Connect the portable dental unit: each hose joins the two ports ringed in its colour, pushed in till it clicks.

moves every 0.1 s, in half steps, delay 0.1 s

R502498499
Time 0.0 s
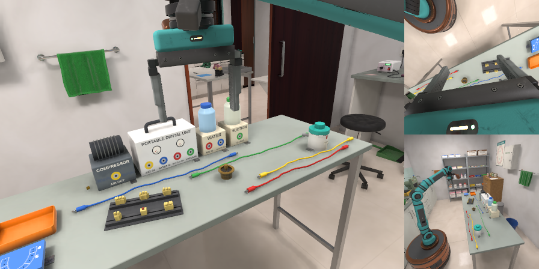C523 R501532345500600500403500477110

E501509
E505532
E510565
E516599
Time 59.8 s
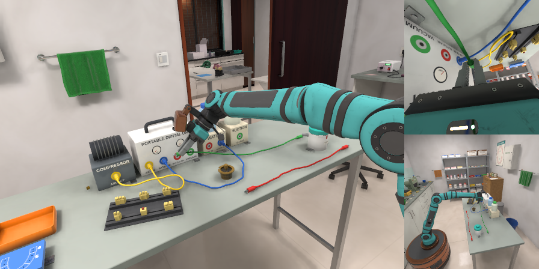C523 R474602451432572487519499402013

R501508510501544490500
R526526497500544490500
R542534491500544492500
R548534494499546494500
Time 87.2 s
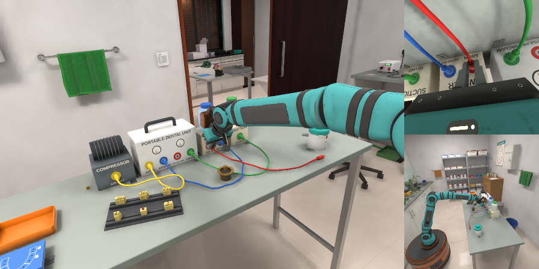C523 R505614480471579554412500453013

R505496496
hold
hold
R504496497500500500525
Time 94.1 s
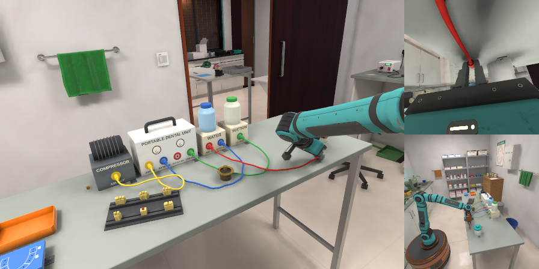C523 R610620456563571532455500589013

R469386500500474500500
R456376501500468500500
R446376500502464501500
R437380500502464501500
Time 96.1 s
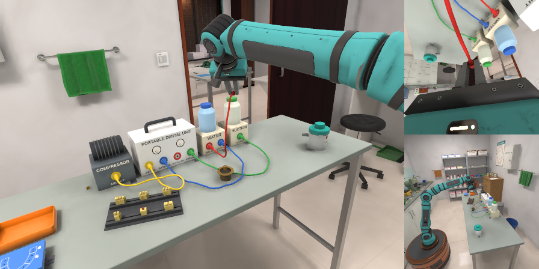C523 R525550455519580556405500532013

R369516495496478501500
R374532494498472501500
R381548494500466502500
R394566493502460502500
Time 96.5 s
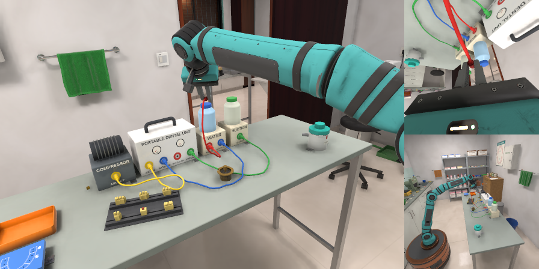C523 R498556455509582557401501514013

R408582495506458501500
R425594494510456501500
R442604495512456504500
R456610496512454505500
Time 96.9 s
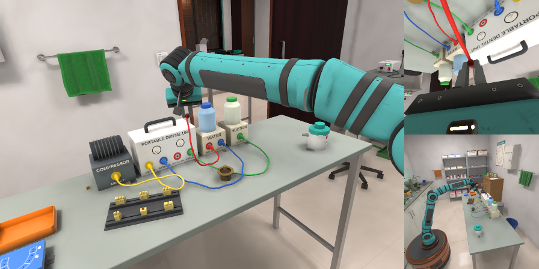C523 R483572454493579561401501488013

R466618498511456505500
R473624501511458504500
R481626503511464505500
R485618508509470505500
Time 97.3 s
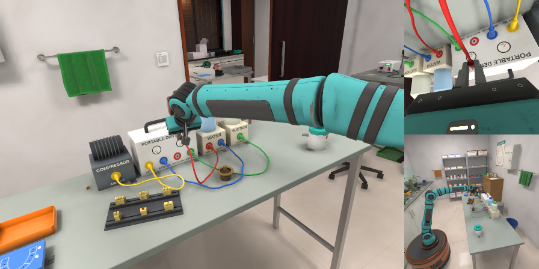C523 R477591454477575562406501465013

R490604509507478505500
R493584510505486504500
R496564509
R499536506
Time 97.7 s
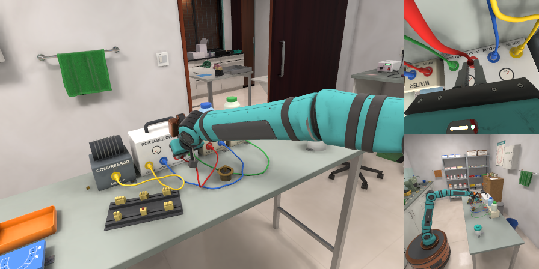C523 R475610456467571562412500453013

hold
hold
hold
hold
hold
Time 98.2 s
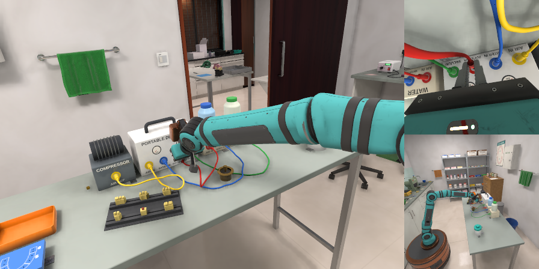C523 R475614457467571562412500453013

hold
R503494499
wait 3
R499498502500498500500
R497498505498496499500
R494498511
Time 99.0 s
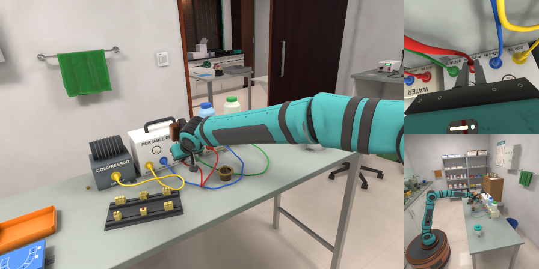C523 R474613457467571561412500452013

R496496511
R495498513
R495498513
R494498515
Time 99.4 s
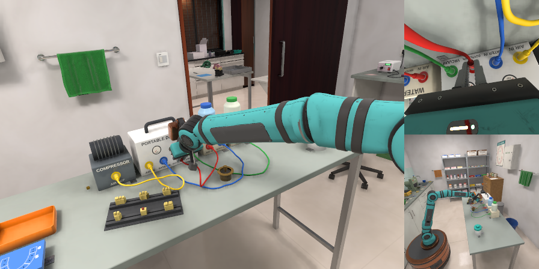C523 R473613459466572560413500451013

R494498515
R492500518
R491500520
R490500522
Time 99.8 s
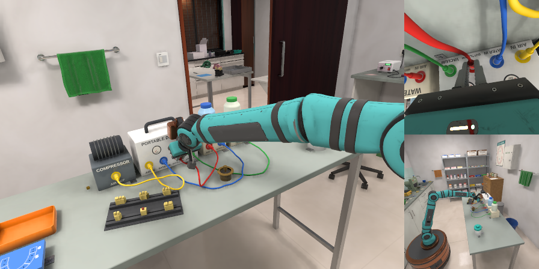C523 R472613461467573560413500451013

R489502524
hold
hold
R494498511
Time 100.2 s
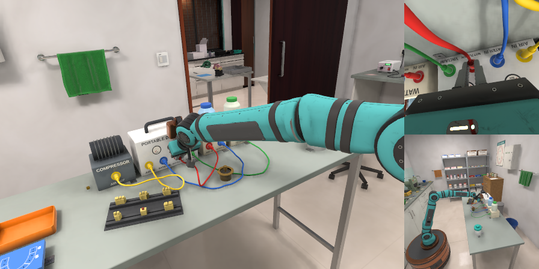C523 R472613462467574559412500452013

R498496504
R501496498
R504496497
R504496497
